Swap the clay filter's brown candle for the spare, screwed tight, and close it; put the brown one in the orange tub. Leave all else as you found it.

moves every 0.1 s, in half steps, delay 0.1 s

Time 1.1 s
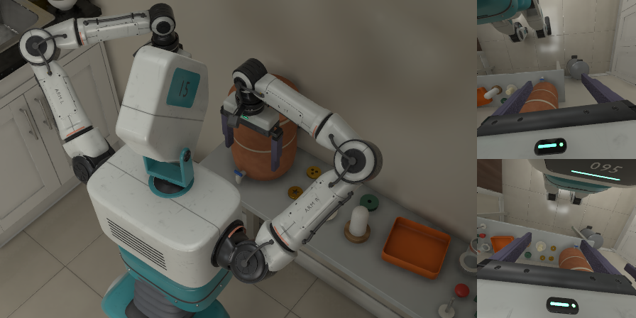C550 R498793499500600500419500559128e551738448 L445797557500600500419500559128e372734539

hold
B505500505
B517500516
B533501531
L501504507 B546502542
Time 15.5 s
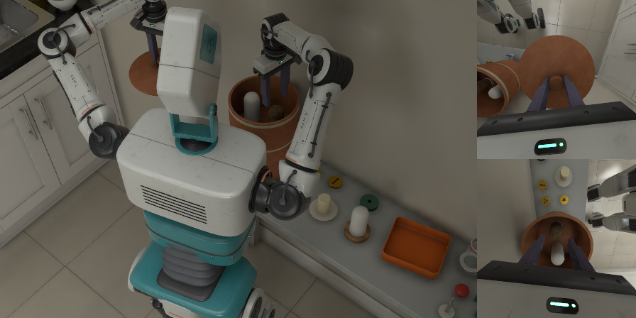C550 R516822580500600500423500437060e543735513 L431809609500600500408500540037e369760571

hold
hold
hold
R504516496
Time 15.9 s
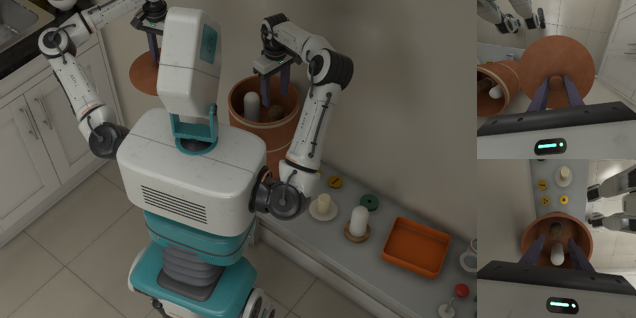C550 R516822580500600500423500437060e543735513 L431809609500600500408500540037e369760571

R507536496499500499500
R506546497
R503546497
R500546497 L499496499
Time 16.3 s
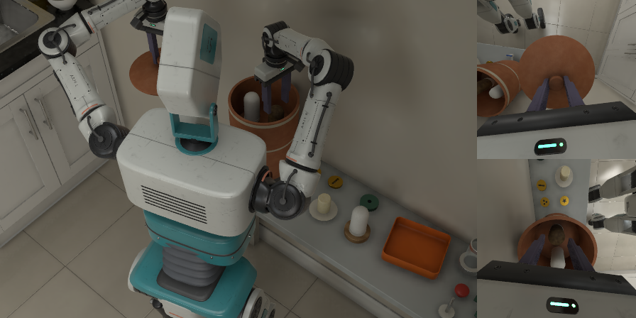C550 R517830580501600500423500437060e544737514 L431809609500600500408500540037e369760571

R499544499501502501500
R501540499
R501532499500500500500
R500518500
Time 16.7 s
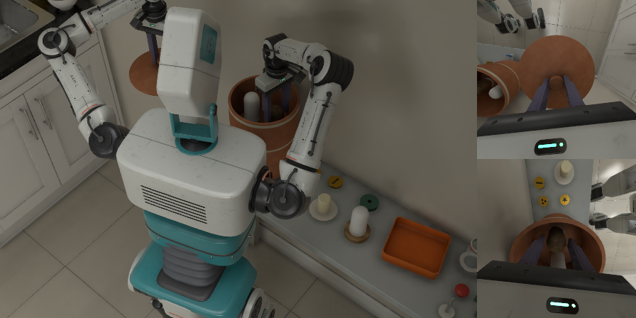C550 R517839579500600500422500437060e545740517 L431809609500600500408500540037e369760571

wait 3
R500500500500500500460
R499500499500500500460
R500500497500500500460
hold
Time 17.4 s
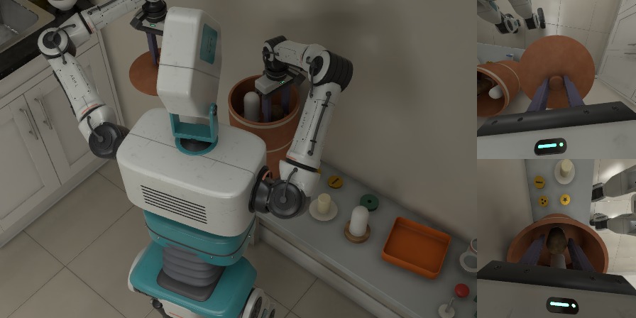C550 R517841580500600500422500437060e545741518 L431809609500600500408500540037e369760571

R500498500500500500460
R500498500500500500490
R500498500500490500490
R500498500500472500490
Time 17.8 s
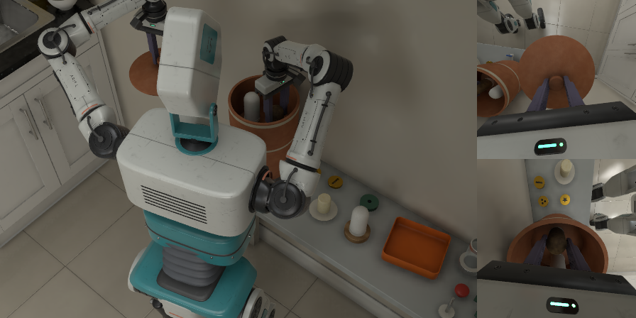C550 R517841579500600500423500437049e545741518 L431809609500600500408500540037e369760571

R500496500500450500500
R500496500500428500500
R499496501500412500500
R499494501499402501500
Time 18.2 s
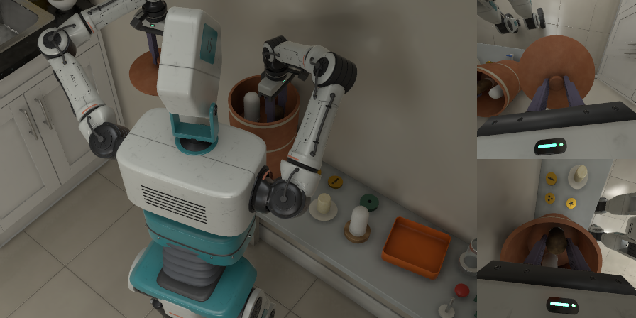C550 R517841579501600500457500410049e549744518 L431809609500600500408500540037e369760571

R497494500499396501500
R497494500499392501500
R497494500499392501500e520522503
R499494499499392501500
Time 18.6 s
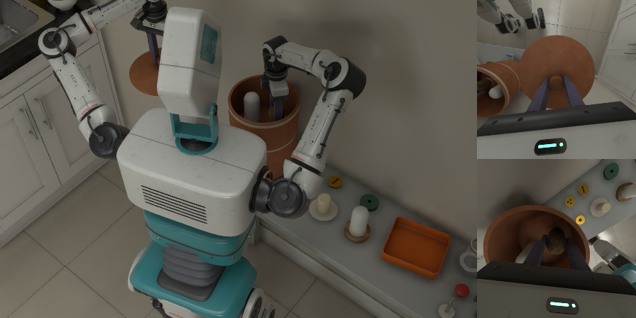C550 R517841580501600500535500406049e554749519 L431809609500600500408500540037e369760571

R499494499499392501500
R499494499497392500500
R499494499497392500500
R499494499497392500500e508518506
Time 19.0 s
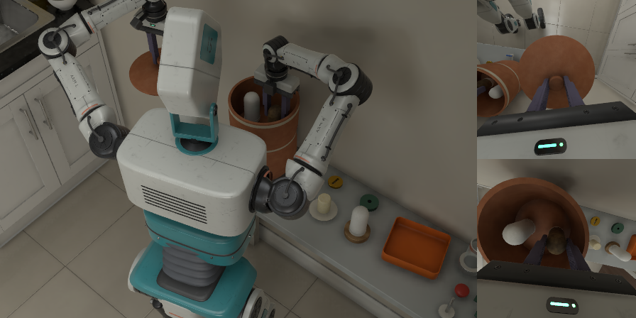C550 R517841580501600501588500453049e558754519 L431809609500600500408500540037e369760571

R499494499497392500500
R499494499497392500500
R499494499499392499500
R500494497499392499500
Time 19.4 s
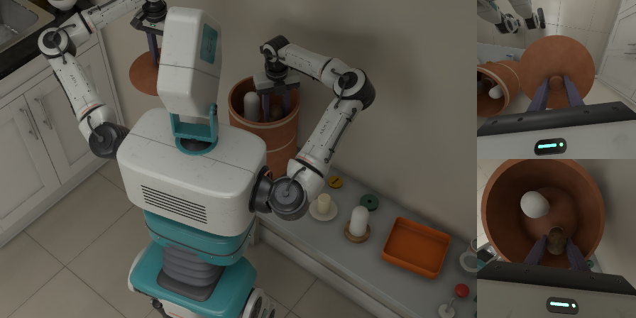C550 R517840580500600500591500543049e561760520 L431809609500600500408500540037e369760571

R501494499499392499500e504516504
R501494499499392499500
R500494500499392499500
R500494500499392499500e501508501
